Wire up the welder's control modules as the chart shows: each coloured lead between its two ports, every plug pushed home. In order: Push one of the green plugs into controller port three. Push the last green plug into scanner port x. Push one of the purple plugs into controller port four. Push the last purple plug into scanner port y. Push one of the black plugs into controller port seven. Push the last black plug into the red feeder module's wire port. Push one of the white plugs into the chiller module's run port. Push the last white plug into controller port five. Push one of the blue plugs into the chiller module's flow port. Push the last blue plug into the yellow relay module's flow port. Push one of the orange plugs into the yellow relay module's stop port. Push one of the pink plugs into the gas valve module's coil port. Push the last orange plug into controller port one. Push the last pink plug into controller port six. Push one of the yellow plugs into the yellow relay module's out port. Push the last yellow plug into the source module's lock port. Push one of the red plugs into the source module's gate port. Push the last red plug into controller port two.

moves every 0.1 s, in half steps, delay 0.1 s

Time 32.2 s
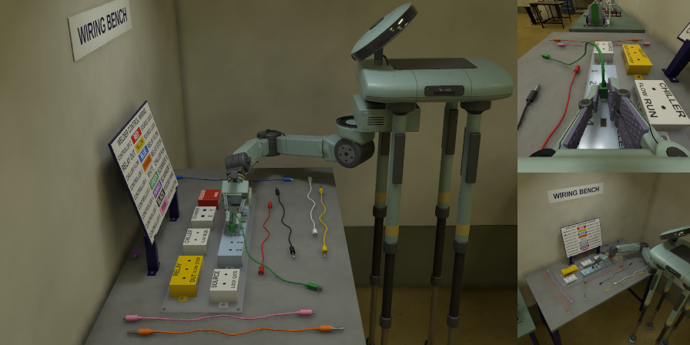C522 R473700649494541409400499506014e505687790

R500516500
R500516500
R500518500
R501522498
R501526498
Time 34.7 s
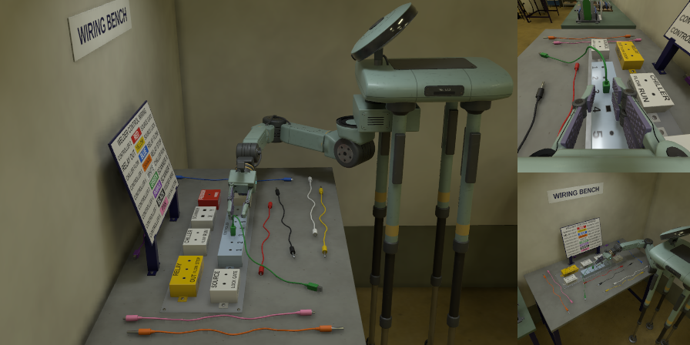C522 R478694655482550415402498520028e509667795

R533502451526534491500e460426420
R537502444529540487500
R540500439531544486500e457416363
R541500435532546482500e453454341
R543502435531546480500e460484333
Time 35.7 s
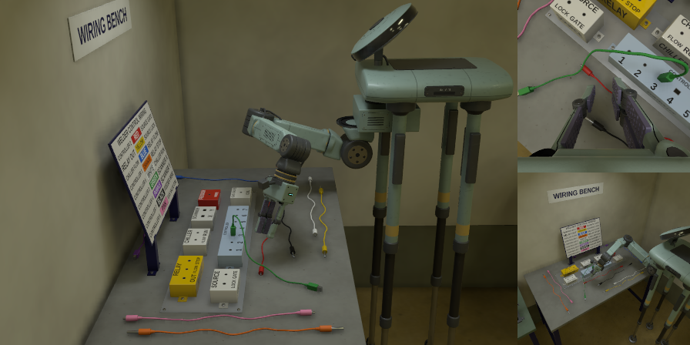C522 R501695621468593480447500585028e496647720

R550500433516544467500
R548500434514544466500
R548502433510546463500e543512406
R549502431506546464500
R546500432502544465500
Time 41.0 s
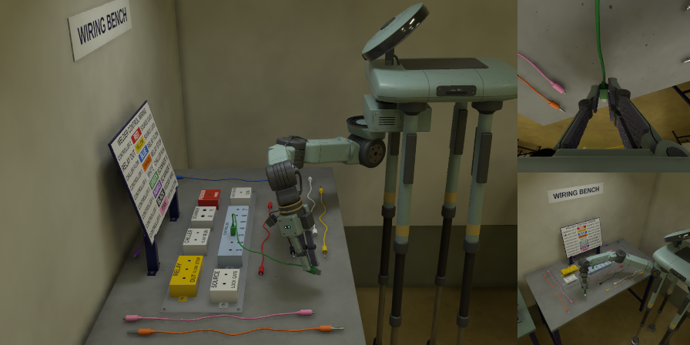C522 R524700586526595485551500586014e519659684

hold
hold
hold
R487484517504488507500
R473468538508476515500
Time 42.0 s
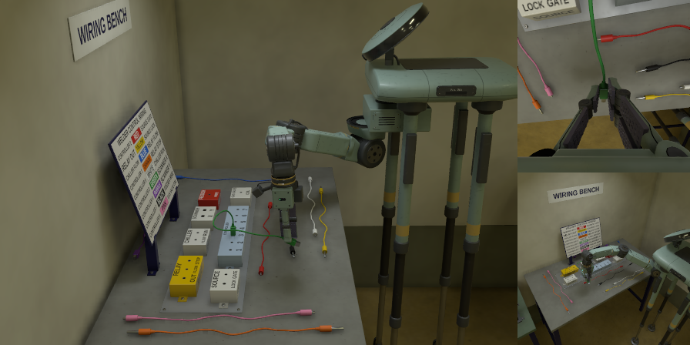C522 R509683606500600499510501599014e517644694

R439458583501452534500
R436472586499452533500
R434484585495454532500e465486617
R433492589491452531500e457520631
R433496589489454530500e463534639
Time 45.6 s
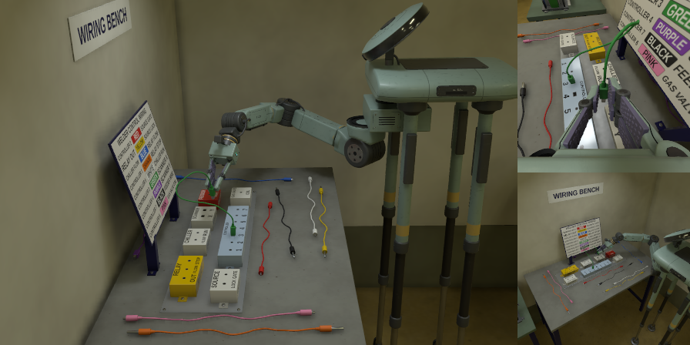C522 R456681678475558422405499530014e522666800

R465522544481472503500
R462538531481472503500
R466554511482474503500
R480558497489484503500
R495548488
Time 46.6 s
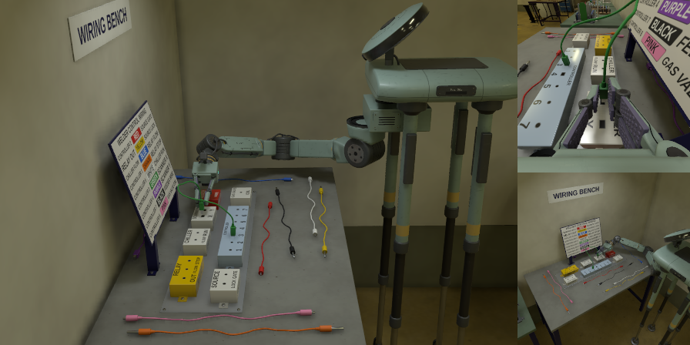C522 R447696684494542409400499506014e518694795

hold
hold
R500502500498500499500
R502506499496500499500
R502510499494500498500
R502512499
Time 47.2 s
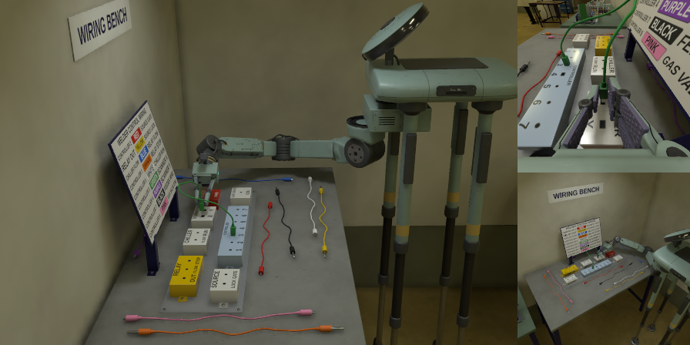C522 R447697684495540409400500506014e519696795

R500512500
R500510500
R500510500
R500512500
R500516500
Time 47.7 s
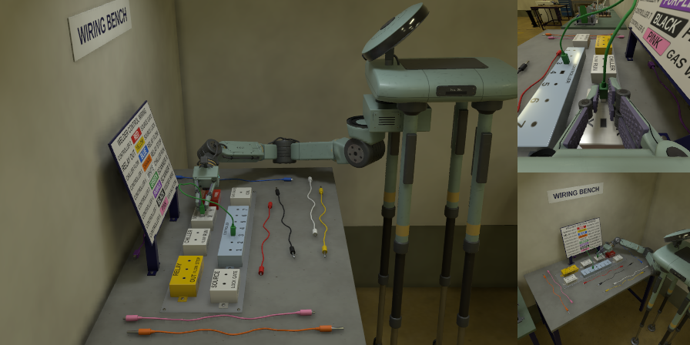C522 R447699684495539408400500506014e519698795

R501518498
R501516498
R501520498
R501524498
R501528498
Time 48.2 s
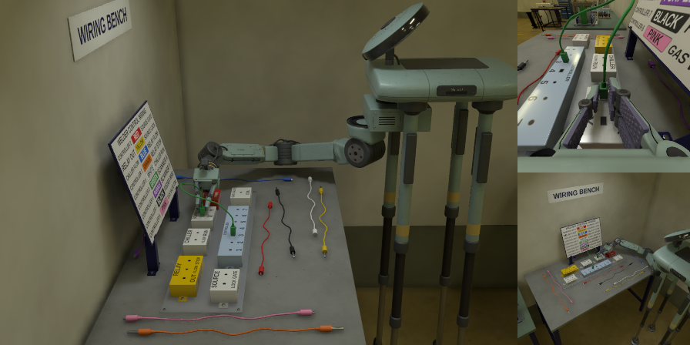C522 R448702684494538408400500506014e520701795

R501524498
R501528498
hold
R501528498507498498500
hold
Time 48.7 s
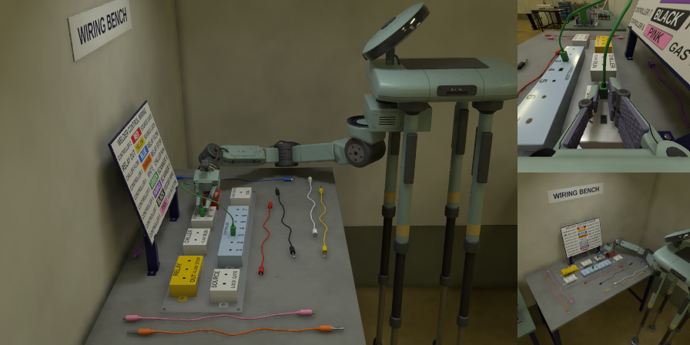C522 R448702684494536407400499506014e521702795

hold
R501516498502498499500
R500504500501500498514
R500502500501500498500
R500500500
hold
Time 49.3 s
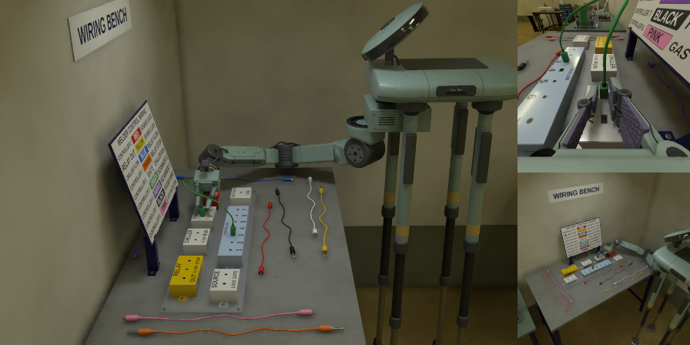C522 R448702684494535407400500506024e521702795

R499498502
R502488523
R503472547
R504456561
R502444567
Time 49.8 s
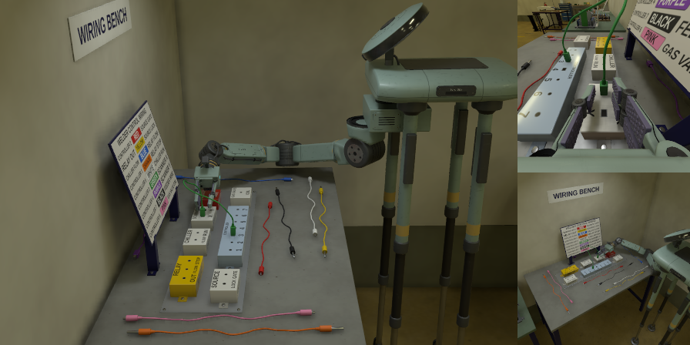C522 R448698691494536407400500506028e524700799

R496434572506500500500
R490422574514500502500
R475414568527498501500
R457412565541500501500
R440422566551502504500
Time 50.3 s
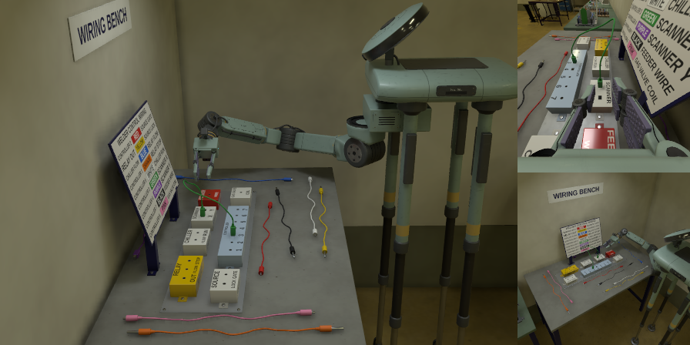C522 R445680709494546411400499506028e524685803

R427442575555502505500
R416474584557504504500
R414504586559504504500
R419540581559506504500
R432572570559508504500
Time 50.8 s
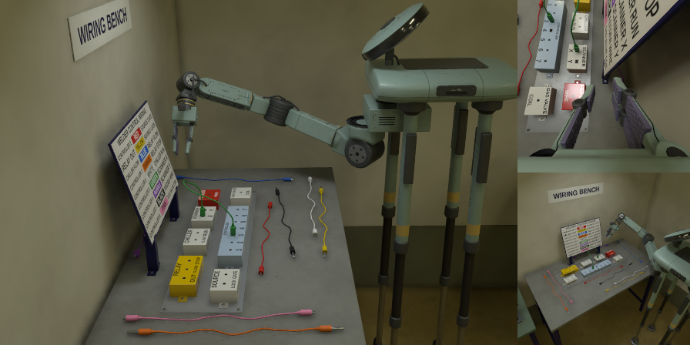C522 R423669733490585449400492506028e511650778

R444598557559508504500
R453612547557506506500
R465610536546506505500
R476602526536506504500
R485582515520502502500
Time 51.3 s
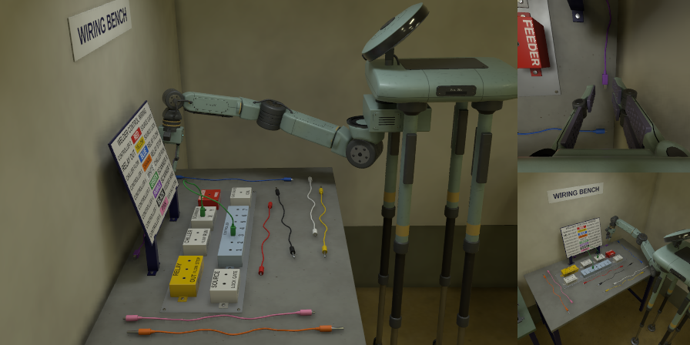C522 R412693745486599491401487506028e506653769

R495562505508500502500
R500534500
hold
R498500499500500500500
R498500499
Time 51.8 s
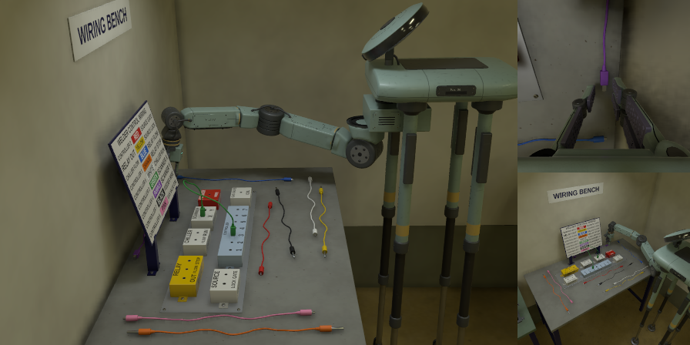C522 R410706747485599500401485506028e506658771

hold
hold
hold
R497516489
R494532477500502500500
R495538482
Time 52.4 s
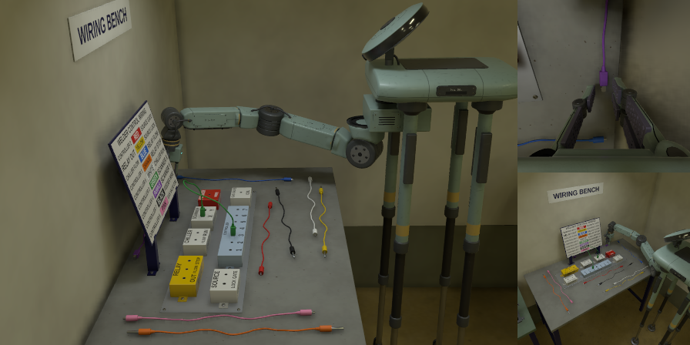C522 R409708746485599500401485507028e505659770

R495532495500500500472
R496518499
hold
R501502498
hold
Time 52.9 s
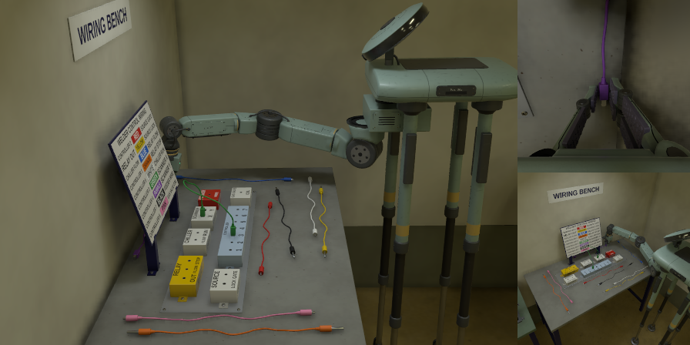C522 R408714744485599500401485507016e504661769

hold
hold
hold
R511496520
R523492538
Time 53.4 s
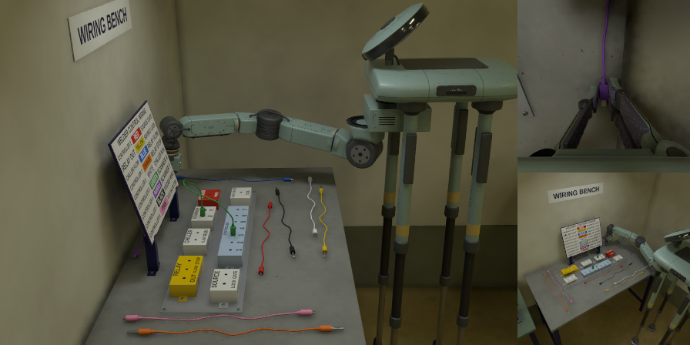C522 R409714744485599500401485507015e504661769

R529492552
R532494555
R534496555e534484555
R532500550
R525506542
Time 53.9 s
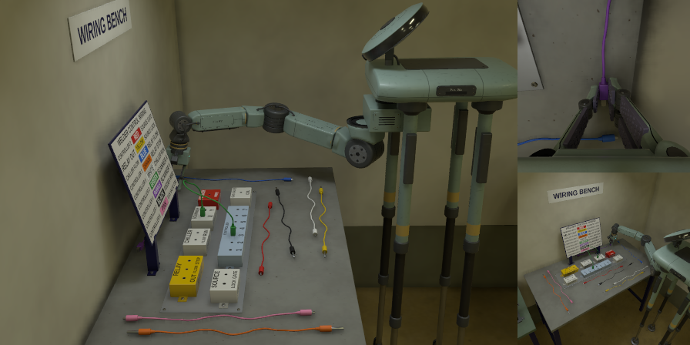C522 R417712758484599500401484507014e514658787

R520510533500500500514
R512508518
hold
hold
hold
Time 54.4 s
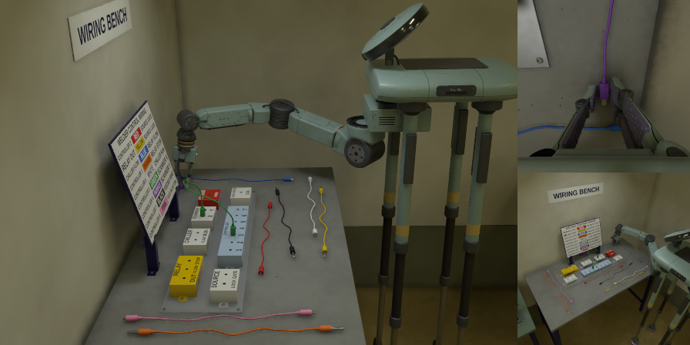C522 R421714764484599500401484507028e517658791

hold
R500498500
R502482501
R504470499
R504476501
hold
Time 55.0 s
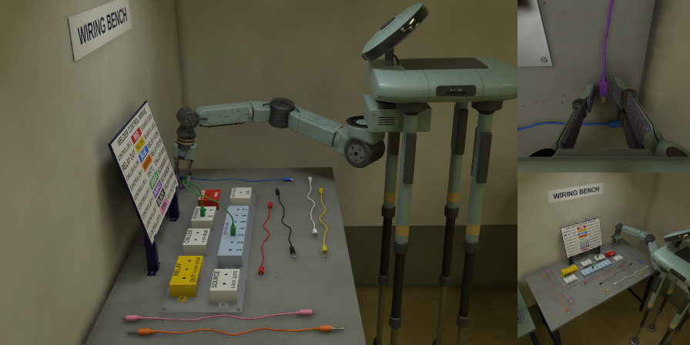C522 R422710764484599500401484507028e517656791

hold
hold
R499496496509502496500
R497494495519504491500
R496492493522502489500
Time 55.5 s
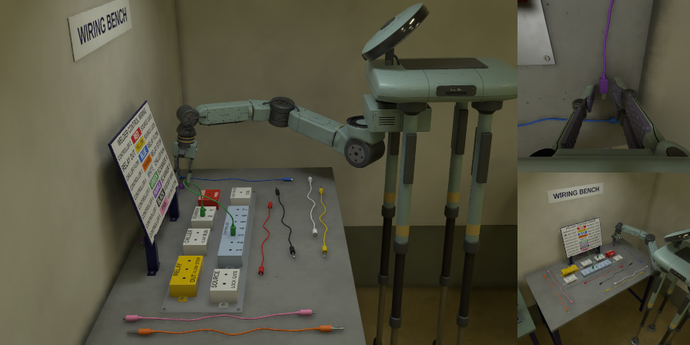C522 R421709764487599505401486507028e515654787

R498490493524502490500
R498490493524502490500
R497490495524502490500
R497490495524502490500
R496490493524502490500
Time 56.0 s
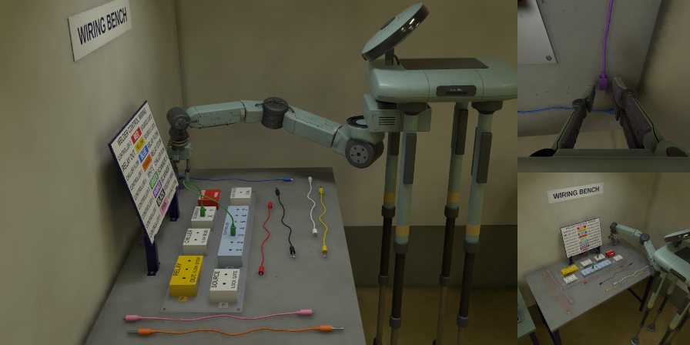C522 R421706762497596527400495507028e508652773

R496490493522500489500
R497492495519500493500
R501496498511500497500
hold
R500500500
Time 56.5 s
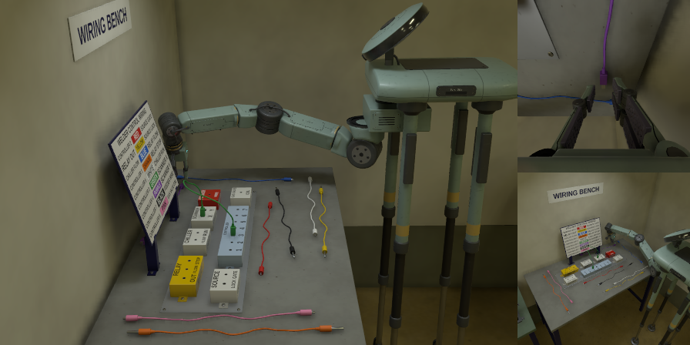C522 R420704761503591541400500507028e504653763

hold
hold
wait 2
R499522498501502498500
R499540496502504499500
R499542496
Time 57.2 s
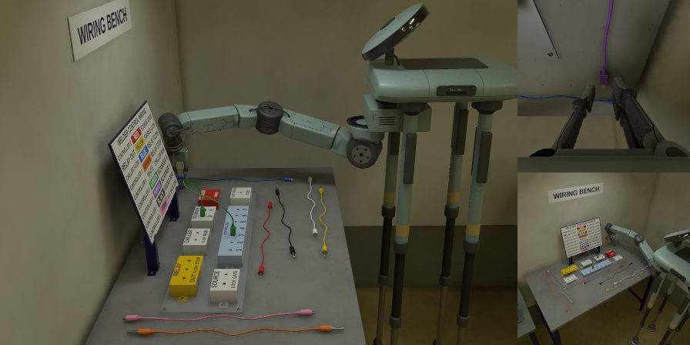C522 R420708761504591541400501508028e503655763

R501534498500500500472
R500518500
hold
hold
hold
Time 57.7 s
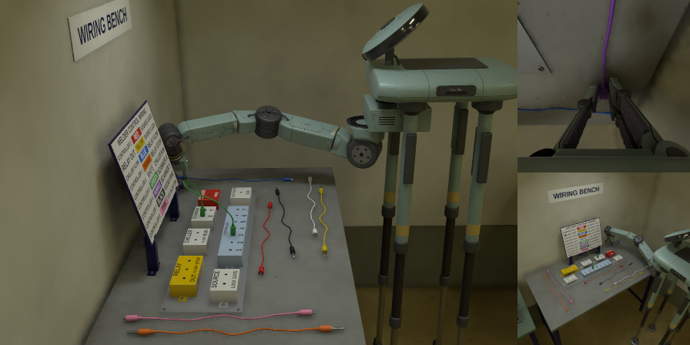C522 R420713760504591542400500509015e503657763

hold
R500502500
hold
hold
R500472500494500500500
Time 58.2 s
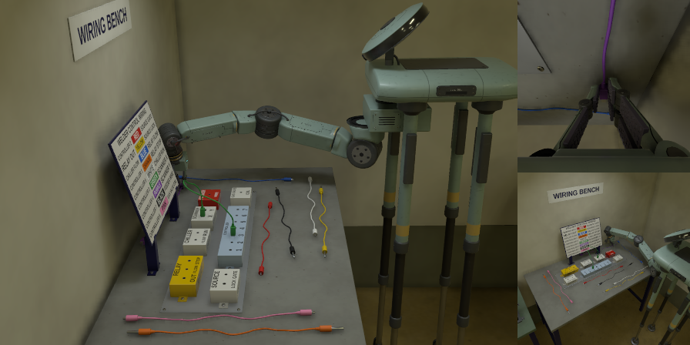C522 R420713760504591542400501509014e503657763

R501440502483502501500
R503422513472512505500
R504422524465520507500
R503432534460526508500
R505442541460532509500
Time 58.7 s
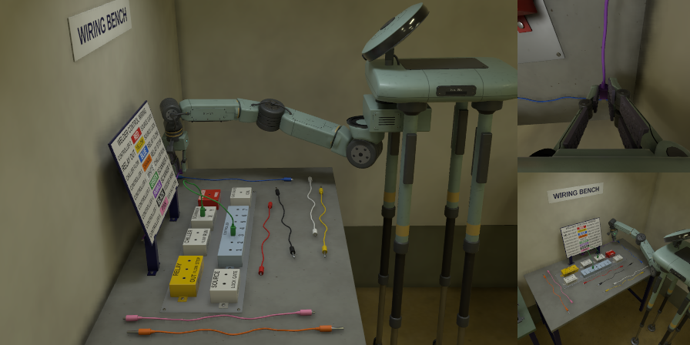C522 R420695765503599515402500522014e507650768

R507444548461534512500
R511440551463534514500
R521424560462536516500
R534414564466532517500
R555408561472526517500
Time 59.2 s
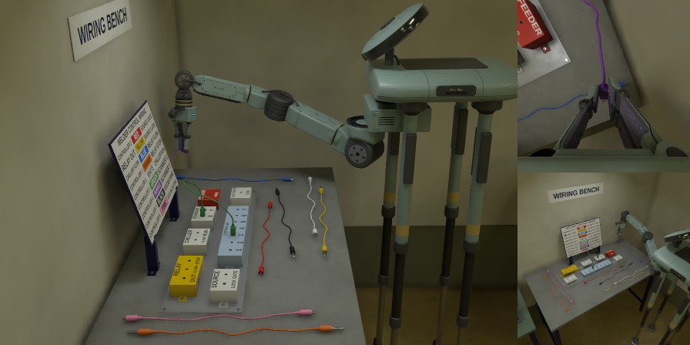C522 R424678778490598484414500550014e514647781

R576414548480518513500
R596428527488510507500
R613446505495504503500
R622458489498502499500
R627466478e597498554
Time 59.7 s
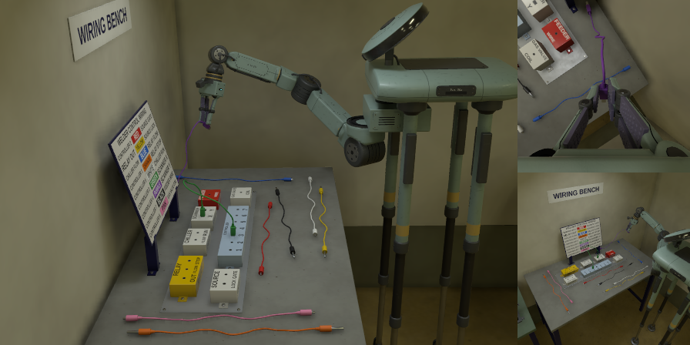C522 R453657786477594474421498561014e549637809

R624476473e587510545
R627480471
R628478467
R622480464e576512524
R619484461e562526524
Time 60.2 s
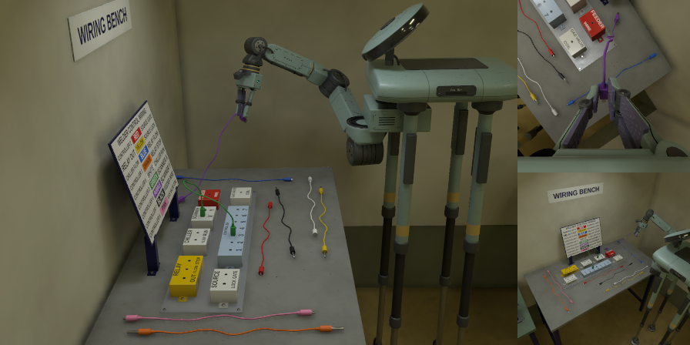C522 R487650777477594474421498562014e574639819

R619484454
R616486443
R609490429
R597496415499494498500
R581500402499492498500
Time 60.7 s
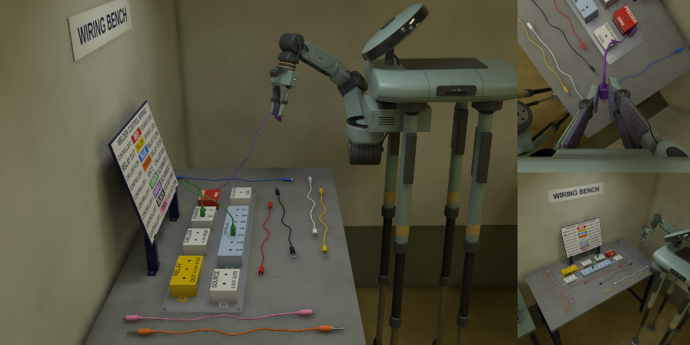C522 R516647762478594474421498561014e589640821

R564506389499488498500e476488495
R550510381497484497500e428498498
R539514376494478498500e407496492
R532516372493476502500e416480481
R520516369489474503500e412478473
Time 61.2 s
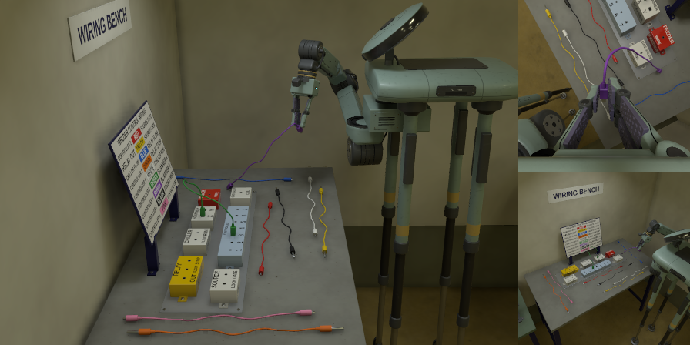C522 R531649731482594470413499550014e580637819

R506520367484472506500e382496469
R479526376479474509500e364522468
R453530379472478511500e380532468
R424532400466482511500e415548484
R402532427461484512500
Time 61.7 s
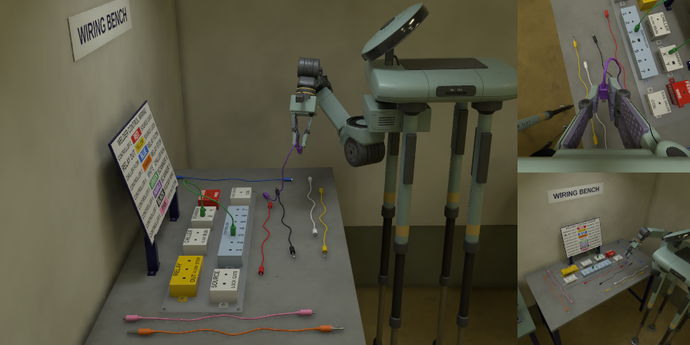C522 R526656697484586451405500530014e551637811

R384530455457488511500
R375528477457490511500
R374526489459486511500
R374530491460484509500
R381542481463482506500
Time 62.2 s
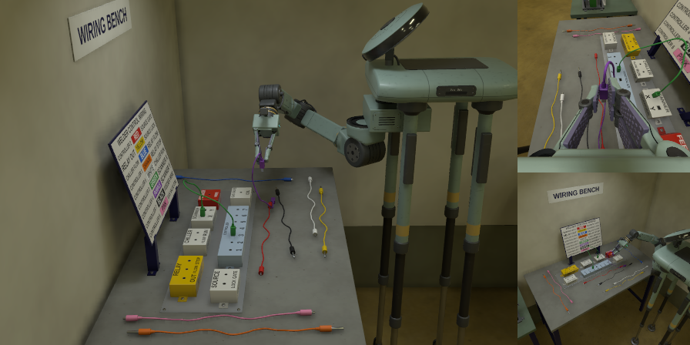C522 R494663689487559421401501516014e535664812

R394556464467482505500
R431568443481490503500
R467576426491498502500
R487574421498500501500
R494568426
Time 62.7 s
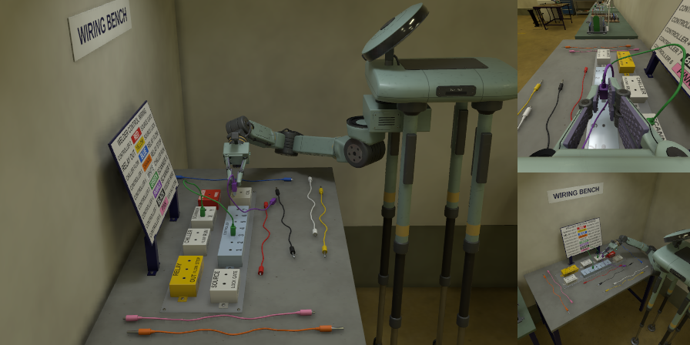C522 R474679675495541409400501506014e523691801

R496564434
R499554446
R501534467
R499514487
hold
